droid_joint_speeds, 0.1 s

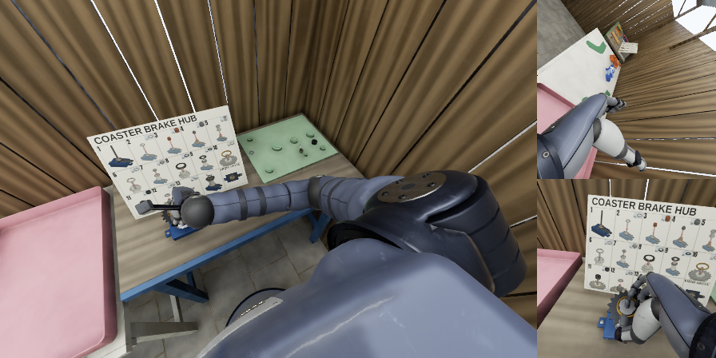R joints 34 20 -66 111 -1 -79 105, 499 28 964, 21 48 -85, 92 -39 1, 22, tips 16 21 107, 17 72 108, 7 44 67, -10 41 60, -22 40 54. L joints 28 16 24 143 -5 -95 114, 476 444 1339, 100 1 7, -2 -92 40, 96, tips 15 12 123, 21 -106 124, 4 -106 125, -13 -107 122, -28 -104 102. Torso joints 817. Base. Head -36 55. Camera 108 -43 1518, 47 -34 -82, -59 -80 0

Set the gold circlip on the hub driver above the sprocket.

[0.11, -0.03, 0.09, 0.18, 0.14, -0.24, -0.09, 0.73, -0.013, -0.010, 0.000, 0.000, 0.011, 0.000, 0.000, 0.000, 0.000, 0.000, 0.000, 0.000, 0.000, 0.000, 0.000, 0.00, 0.00, 0.00, 0.00, 0.00, -0.01, 0.00, 0.00, 0.000, 0.000, 0.000, 0.000, 0.000, 0.000, 0.000, 0.000, 0.000, 0.000, 0.000, 0.000, 0.000, 0.000, 0.000, -0.001, 0.000, 0.000, 0.00, 0.00, 0.00]
